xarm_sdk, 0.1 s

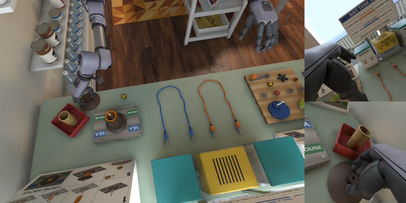R 368 -456 33, 0 0 -100, 49 -87 0, 34, tips 15 23 124, 23 73 125, 5 71 125, -11 40 66, -27 38 59. L 395 265 267, 38 -9 -92, -92 -2 -38, 96, tips 15 12 123, 26 -105 124, 5 -106 125, -16 -106 122, -40 -102 103. Base. Camera 779 -176 740, -42 5 -91, 19 98 -4
right.set_servo_cartesian([368.5, -456.1, 32.6, -179.8, -0.2, 29.2])
right.set_gripper_position(302)
right.move_thumb(15.1, 22.9, 124.2)
right.move_index(22.8, 72.6, 125.1)
right.move_middle(5.0, 71.4, 125.2)
right.move_ring(-11.3, 40.0, 65.8)
right.move_little(-27.0, 37.5, 59.3)
left.set_servo_cartesian([394.9, 264.9, 267.2, -157.4, -5.3, -91.2])
left.set_gripper_position(850)
left.move_thumb(15.0, 12.0, 123.1)
left.move_index(25.9, -105.4, 124.4)
left.move_middle(5.0, -106.2, 125.3)
left.move_ring(-16.1, -106.3, 121.7)
left.move_little(-39.7, -102.0, 103.2)
base.move(0.0, 0.0, 0.0)

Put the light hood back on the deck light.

right.set_servo_cartesian([368.6, -456.1, 31.0, -179.9, -0.3, 29.2])
right.set_gripper_position(305)
right.move_thumb(15.1, 21.5, 124.1)
right.move_index(22.8, 72.7, 125.5)
right.move_middle(5.0, 71.1, 125.1)
right.move_ring(-11.3, 40.0, 65.7)
left.set_servo_cartesian([394.6, 265.0, 266.9, -157.4, -5.3, -91.2])
